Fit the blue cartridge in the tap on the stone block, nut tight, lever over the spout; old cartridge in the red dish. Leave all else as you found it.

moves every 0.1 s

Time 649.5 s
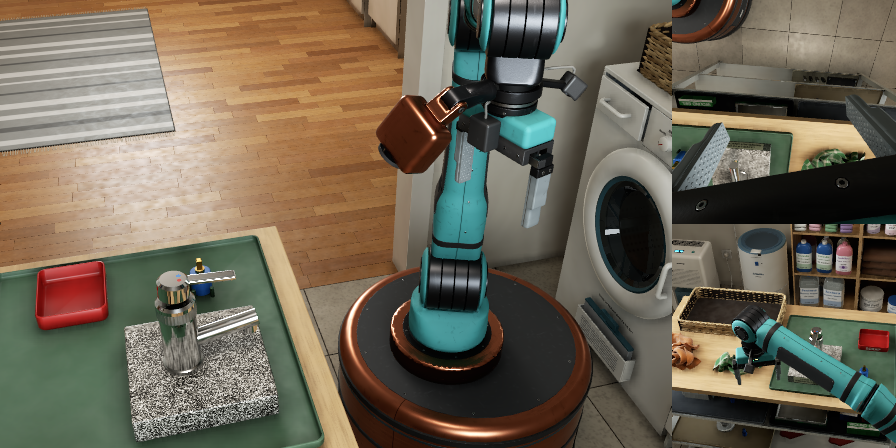C535 R547631459500600500556500417110

R500499502500500500497
R491500502500501500500
R476502503500502500495
R457505504500504500500
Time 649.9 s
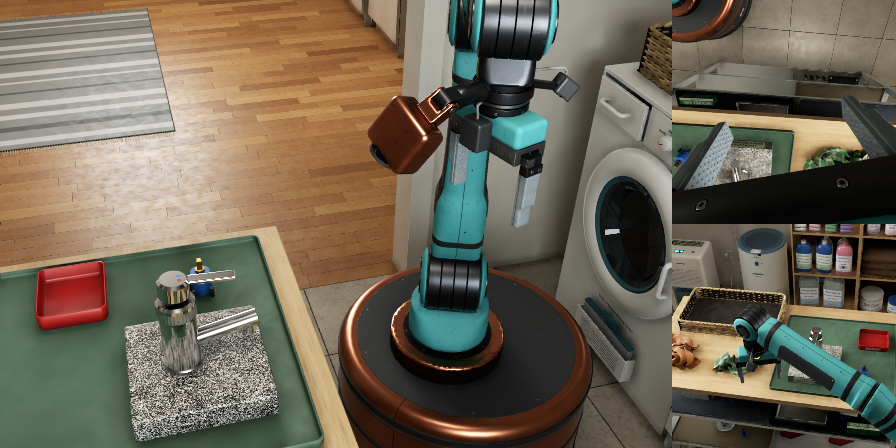C535 R544632459500600500555500417103

R441507505500505500496
R431508506500506500500
R426509506500506500495
R424509506500506501500
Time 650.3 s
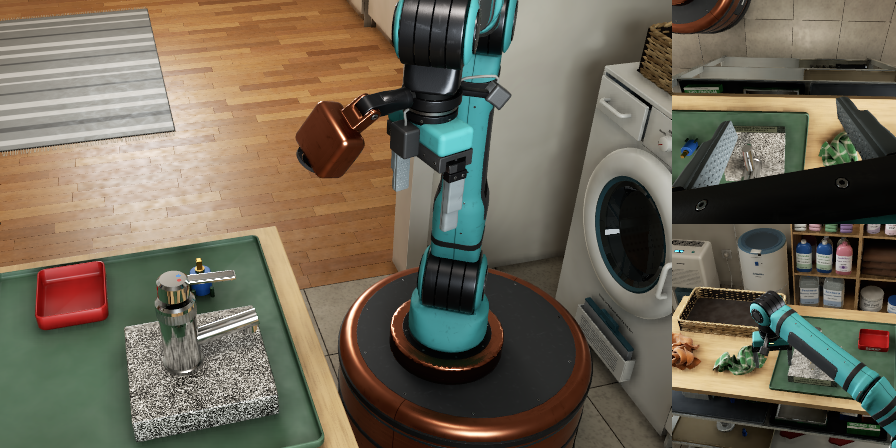C535 R523635460501600500550500413094

R424509506500506501496
R424509507499506501500
R423509507499506501496
R423509507500506501500
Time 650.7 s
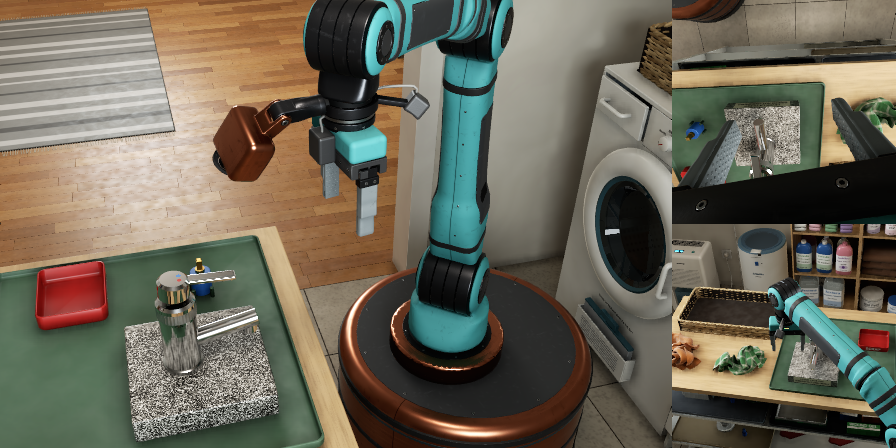C535 R499638461501600500544499410086

R423509507500506501495
R423510506500506501500
R424510506500507501496
R424511506500507501500
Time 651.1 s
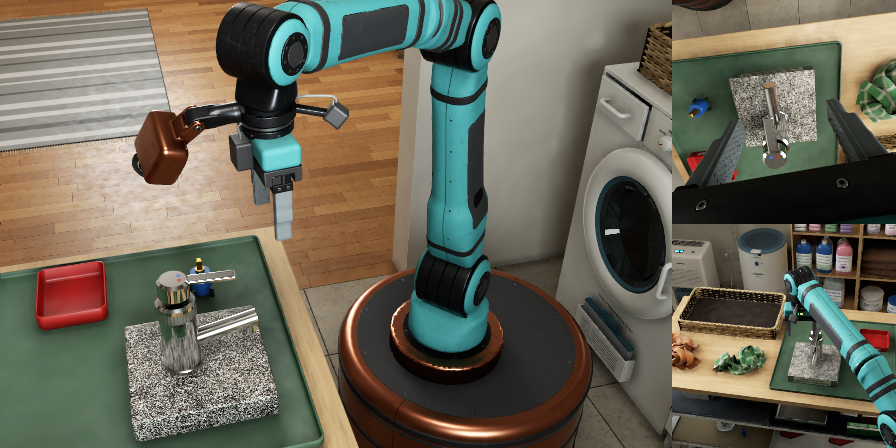C535 R475641462500600500538500407077

R424511506500506501496
R426517506500506501500
R430525506500506500497
R443532506500506500500
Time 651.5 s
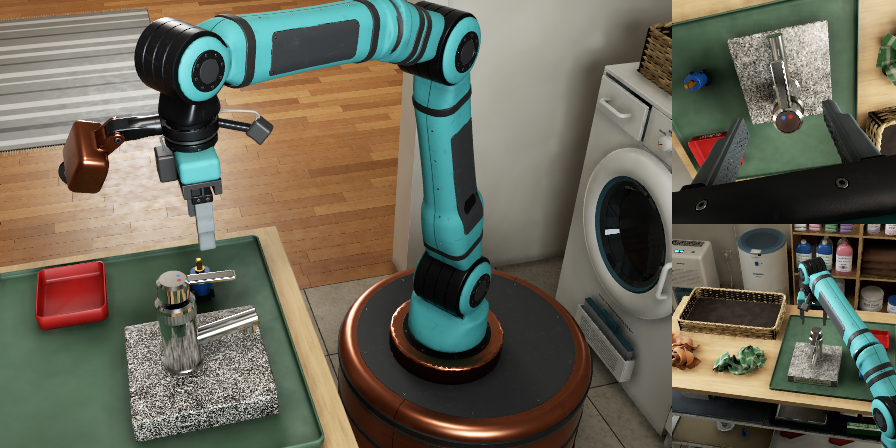C535 R452647462501600500532500405070

R459536504500505500500
R477529503
R490518502500502501500
hold
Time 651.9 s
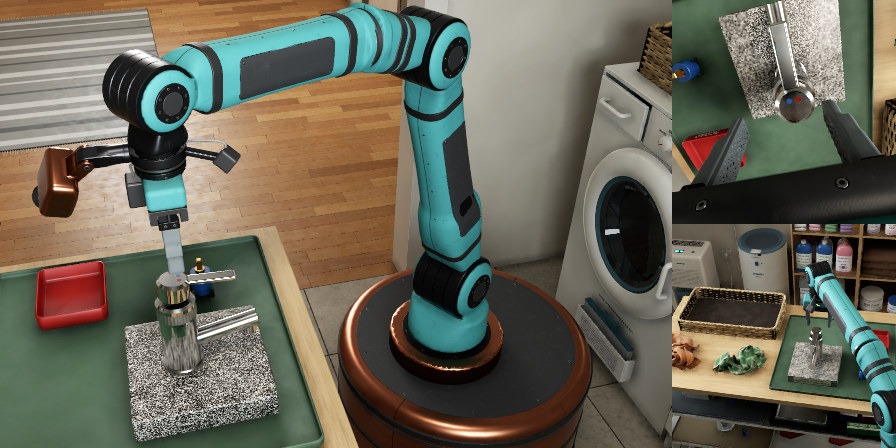C535 R444656463501600500528500404070

hold
R500500501
hold
hold
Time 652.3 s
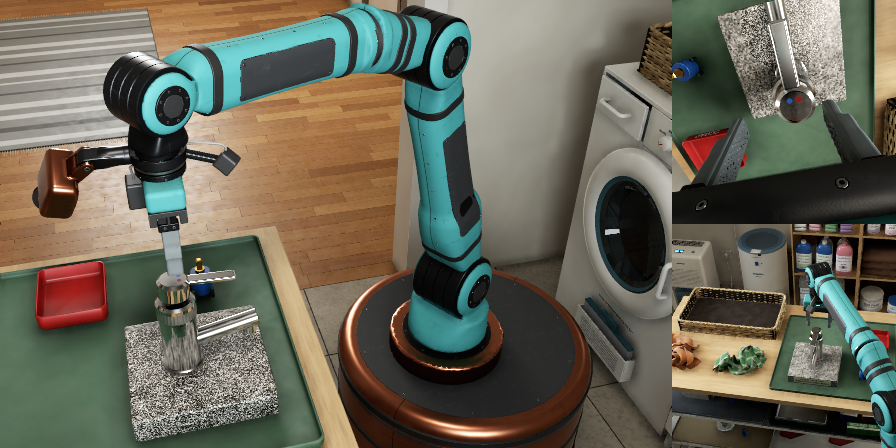C535 R444657463500600500528500404070

hold
hold
R501497502
hold
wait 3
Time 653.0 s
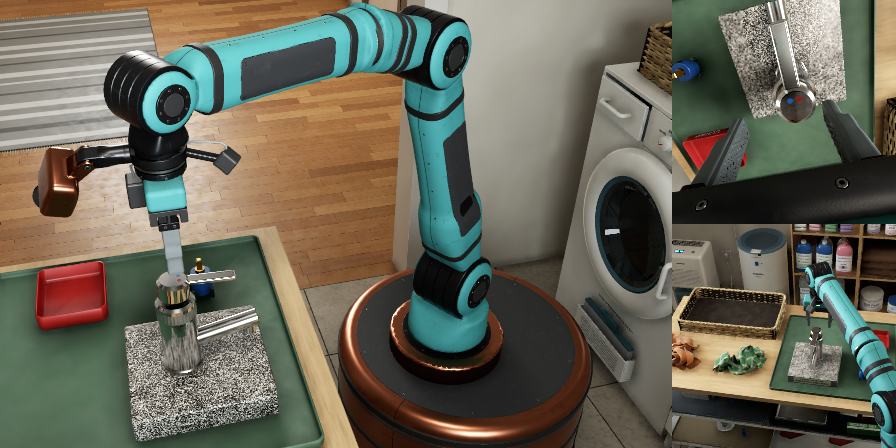C535 R444656463500600500528500404070

R499508496500499500495
R498519492500499500492
R498528490
R499532492500499500500
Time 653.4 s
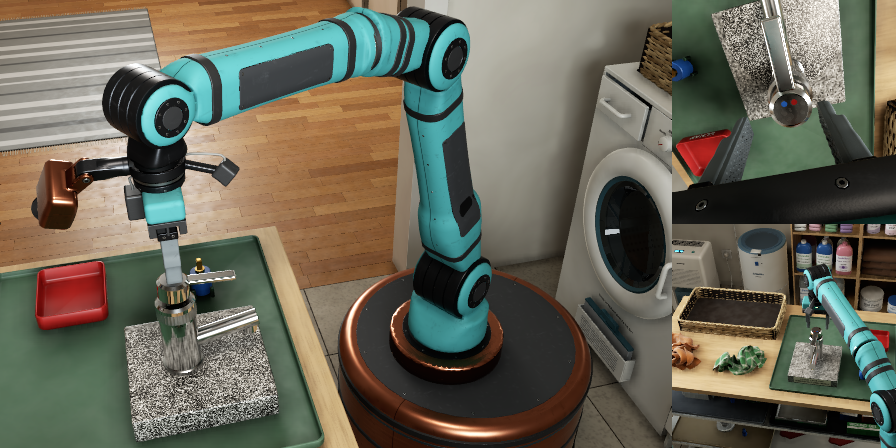C535 R443661461500600500529500404062

R500528496
R501523499
R500514501
hold
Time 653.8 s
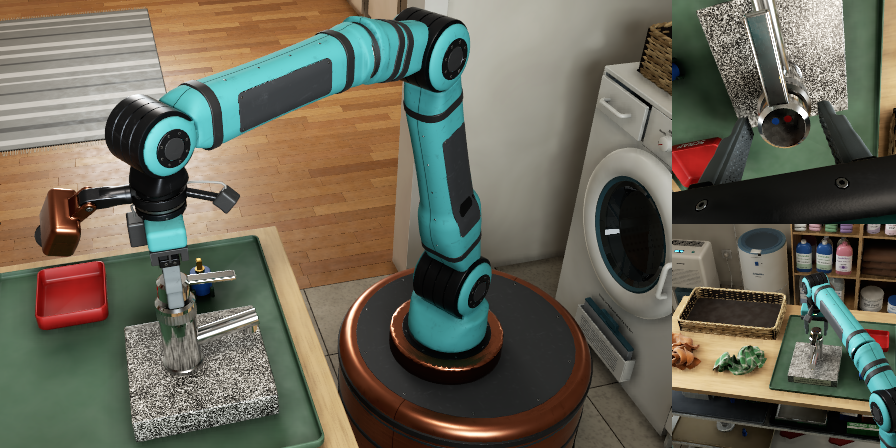C535 R443669460500600500529500404062

hold
R501499501500500500460
R501499501500500500460
R501499501500500500460
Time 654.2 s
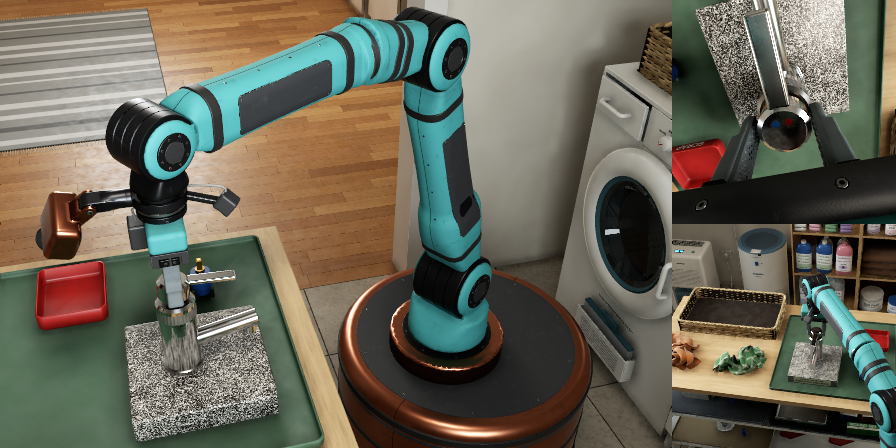C535 R443670460500600500529500404043

R500499501500500500490
R500499501500500500490
R500499501500500500490
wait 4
R500487501
R499474500499502500500
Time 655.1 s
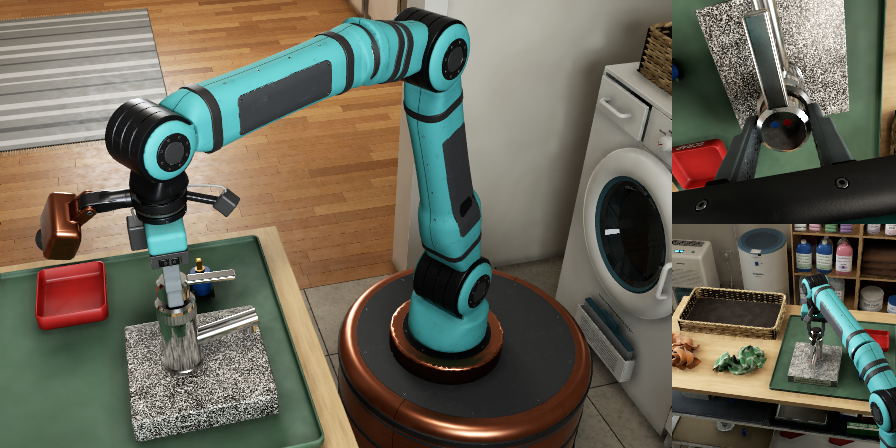C535 R443670460500600500529500404043

R493461497499509501500
R484458492499516501500
R470466483500521500500
R458480475500524500500
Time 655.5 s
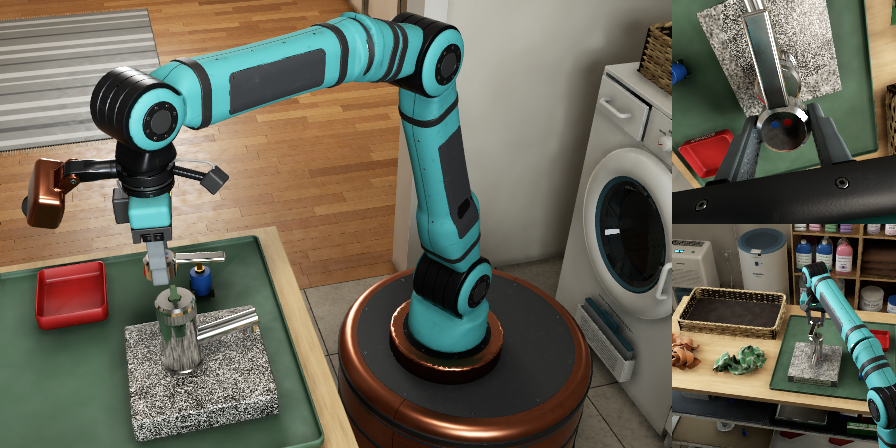C535 R439658457500600499516499401043

R450493470500525500500
R447503469500525500500
R449514471500525500500
R453525473500525500500
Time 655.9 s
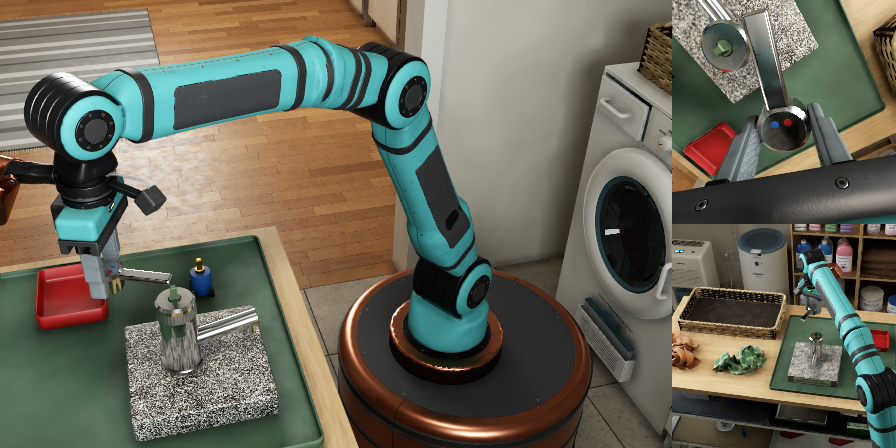C535 R423658447500600500489500401043

R460537477500525500500
R468547481500525500500
R476554486500525500500
R483558491500525500500
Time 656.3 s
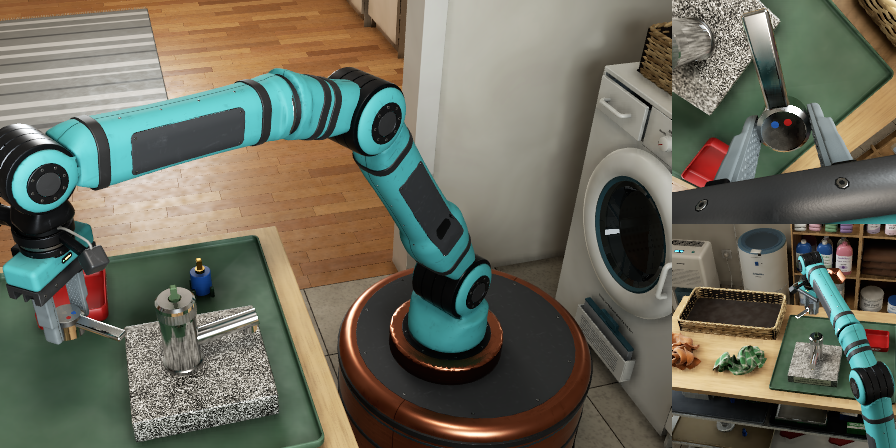C535 R412671440500600500462500407043

R489561495500525500500
R494562498500525500500
R498562500500525501500
R499562501500525501500
